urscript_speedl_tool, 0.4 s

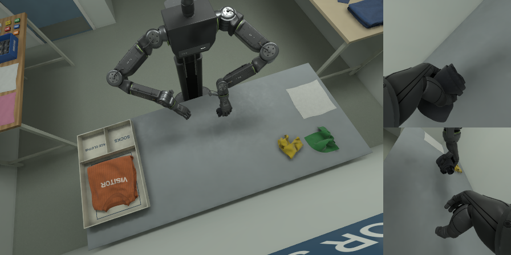R -121 1034 488, 0 100 0, 95 0 -32, 46, tips 13 11 104, 18 69 106, 3 68 105, -10 69 102, -23 71 92. L 137 1059 501, 0 100 0, -29 0 96, 24, tips 13 -21 105, 18 -60 105, 3 -56 105, -11 -52 102, -23 -54 91. Base. Camera 1187, -6 93 35, 100 7 0

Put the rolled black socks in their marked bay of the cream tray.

speedl(in_tool([0.000, 0.000, 0.000, 0.00, 0.00, 0.00]), a=5) # right
rq_move(110) # right
set_thumb([0.000, 0.000, 0.000]) # right
set_index([0.000, 0.000, 0.000]) # right
set_middle([0.000, 0.000, 0.000]) # right
set_ring([0.000, 0.000, 0.000]) # right
set_little([0.000, 0.000, 0.000]) # right
speedl(in_tool([0.000, 0.000, 0.000, 0.00, 0.00, 0.00]), a=5) # left
rq_move(185) # left
set_thumb([0.000, 0.000, 0.000]) # left
set_index([0.000, 0.000, 0.000]) # left
set_middle([0.000, 0.000, 0.000]) # left
set_ring([0.000, 0.000, 0.000]) # left
set_little([0.000, 0.000, 0.000]) # left
set_base([-0.002, -0.019, -0.001])
